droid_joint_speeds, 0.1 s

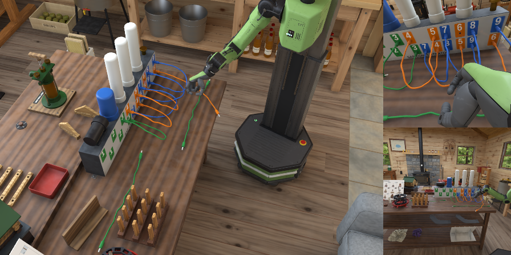R joints 6 25 117 -91 107, 525 -321 922, 60 26 -76, 9 -96 -26, 9, tips 17 29 106, 18 64 107, 7 43 74, -10 40 66. Torso joints 726. Base. Camera 1707 456 2345, -54 -36 -76, -56 83 0

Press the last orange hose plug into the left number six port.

[-0.27, -0.02, 0.22, 0.26, -0.90, 0.90, 0.000, 0.000, 0.000, 0.000, 0.000, 0.000, 0.000, 0.000, 0.000, 0.000, 0.000, 0.000, 0.000, 0.000, 0.000, 0.00]
